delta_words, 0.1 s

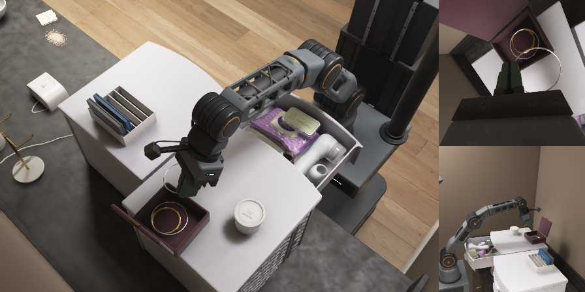R -71 857 452, -33 88 -34, -44 17 88, 3. Camera 1287, 0 84 55, 100 1 0

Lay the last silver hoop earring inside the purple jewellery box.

R left 18 down 2 near 26 tipnear 1 tipleft 1 close 3
